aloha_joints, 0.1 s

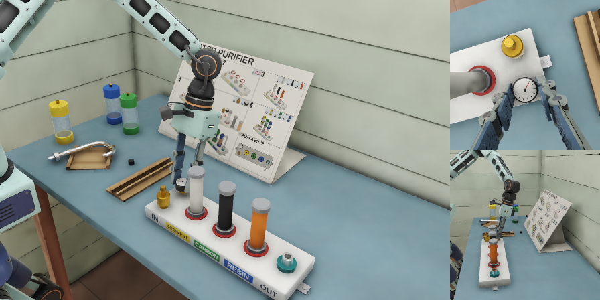R joints -9 47 -49 103 29 60 129, 390 -227 915, -28 0 -96, 3 100 -1, 36. Torso joints 378. Base. Camera -163 -768 1471, 68 52 -52, 63 -78 4
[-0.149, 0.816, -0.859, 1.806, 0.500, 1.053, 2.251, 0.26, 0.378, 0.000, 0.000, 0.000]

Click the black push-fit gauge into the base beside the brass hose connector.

[-0.144, 0.826, -0.851, 1.811, 0.509, 1.037, 2.247, 0.20, 0.377, 0.000, 0.000, 0.000]
